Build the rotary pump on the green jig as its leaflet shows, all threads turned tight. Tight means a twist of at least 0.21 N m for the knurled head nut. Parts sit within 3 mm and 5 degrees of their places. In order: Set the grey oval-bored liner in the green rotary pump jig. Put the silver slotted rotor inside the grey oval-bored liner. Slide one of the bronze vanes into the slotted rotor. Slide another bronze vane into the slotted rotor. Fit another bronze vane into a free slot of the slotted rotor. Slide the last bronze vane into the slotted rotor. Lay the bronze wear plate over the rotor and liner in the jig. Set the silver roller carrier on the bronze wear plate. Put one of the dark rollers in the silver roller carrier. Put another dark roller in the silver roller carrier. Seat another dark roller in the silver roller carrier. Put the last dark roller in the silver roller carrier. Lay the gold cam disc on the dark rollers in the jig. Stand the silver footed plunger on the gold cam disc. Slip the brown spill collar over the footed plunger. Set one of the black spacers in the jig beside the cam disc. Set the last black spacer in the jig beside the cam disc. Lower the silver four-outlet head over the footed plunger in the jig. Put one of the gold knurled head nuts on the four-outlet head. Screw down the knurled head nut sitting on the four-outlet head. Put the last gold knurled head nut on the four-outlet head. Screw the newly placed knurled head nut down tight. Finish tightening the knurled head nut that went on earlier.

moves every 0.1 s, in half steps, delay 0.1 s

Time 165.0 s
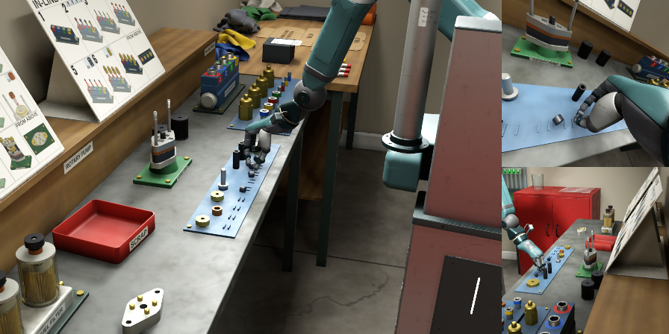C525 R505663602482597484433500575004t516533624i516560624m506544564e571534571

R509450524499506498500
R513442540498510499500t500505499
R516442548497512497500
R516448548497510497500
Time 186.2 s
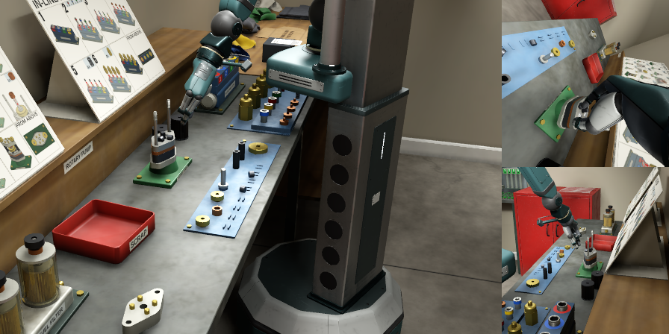C525 R465635603464592515475506403013t515527624i516567625m506544574e527516667

B492500497
B483500494
B473500491
B464500488
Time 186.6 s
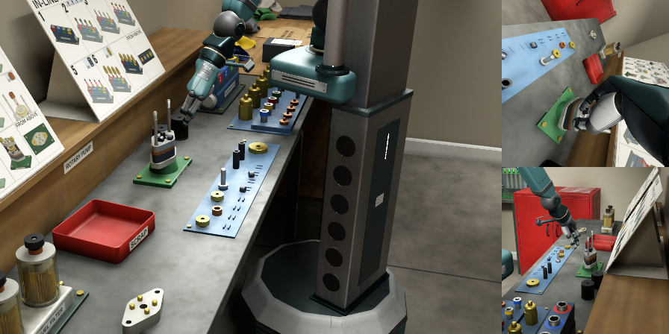C525 R467635602464592515474506404013t515527624i516567625m506544574e529516665

B456501485
B448501481
B442501480
B437501479
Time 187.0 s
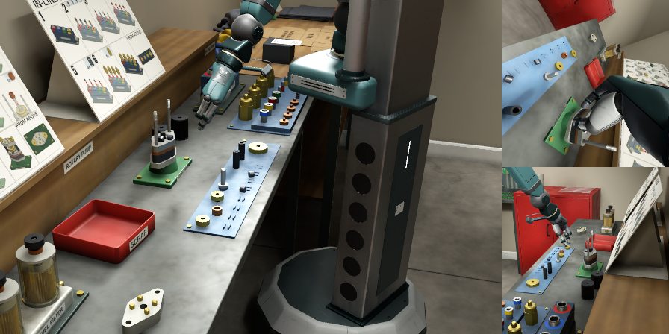C525 R478635594465592517469505405013t515527624i516567625m506544574e542516655

B433501476
R499500502 B430502474
B428502474
B428502475
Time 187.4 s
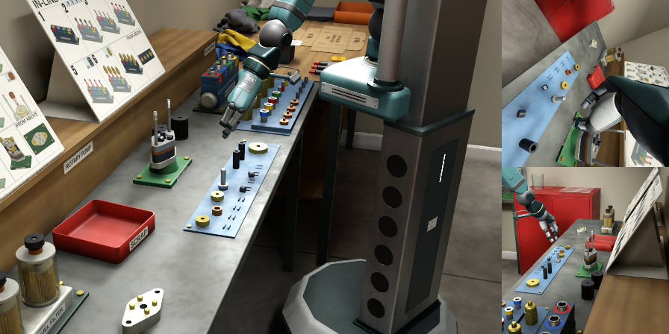C525 R493635583466592519462506408013t515527624i516567625m506544574e561516639

B429501476
B432502476
B435501476
B439501478
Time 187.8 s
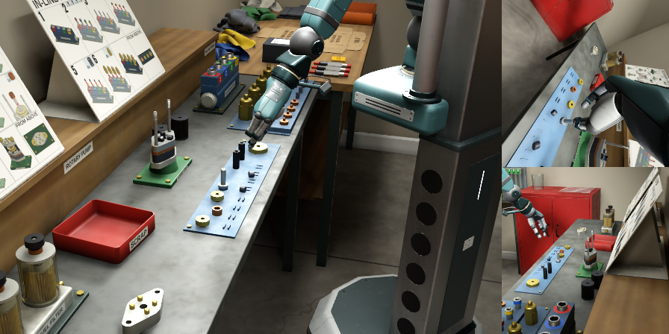C525 R508635569468592522456506411013t515527624i516567625m506544574e579516620

B445501481
B452501481
R500500500 B459501485
B468501489
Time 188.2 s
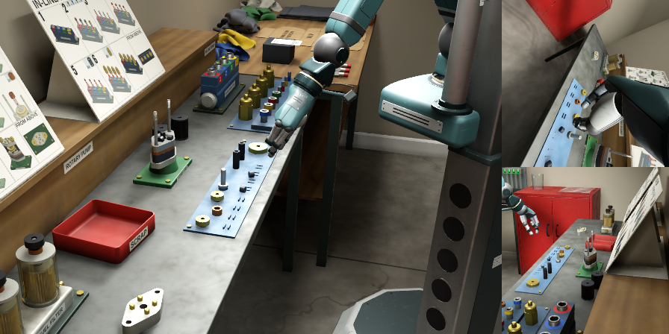C525 R518635559469592524451506413013t515527624i516567625m506544574e593516605

B477500493
B486500496
hold
hold
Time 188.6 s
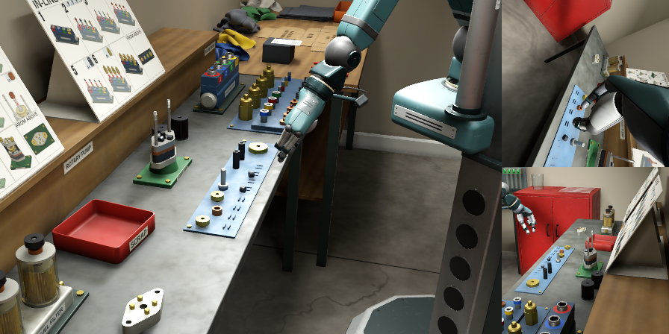C525 R522635553469592524449506414013t515527624i516567625m506544574e599516597

hold
hold
hold
R490512509501498504500
